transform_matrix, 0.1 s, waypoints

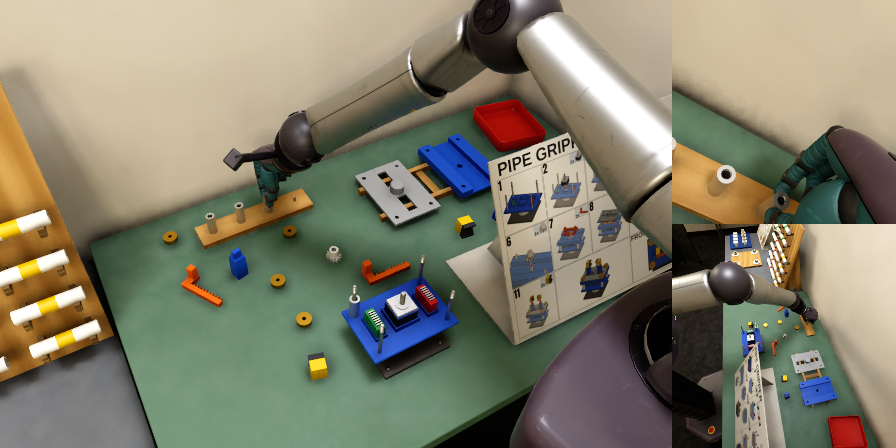R 747 44 50, 2 10 -99, 97 -25 -1, 3, tips 15 34 124, 16 59 125, 6 44 66, -9 40 59, -21 39 53. Camera 64 433 807, 53 -43 -73, -63 -78 0
matrix: 0.251 0.968 0.021 0.747 0.962 -0.252 0.105 0.044 0.107 -0.006 -0.994 0.050; gripper: 0.003; thumb: 0.015 0.034 0.124; index: 0.016 0.059 0.125; middle: 0.006 0.044 0.066; ring: -0.009 0.040 0.059; little: -0.021 0.039 0.053

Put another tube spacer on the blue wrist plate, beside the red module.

matrix: 0.250 0.968 0.030 0.731 0.962 -0.252 0.103 0.040 0.108 0.003 -0.994 0.083; gripper: 0.000; thumb: 0.016 0.042 0.122; index: 0.017 0.052 0.123; middle: 0.007 0.045 0.063; ring: -0.010 0.041 0.057; little: -0.021 0.041 0.051
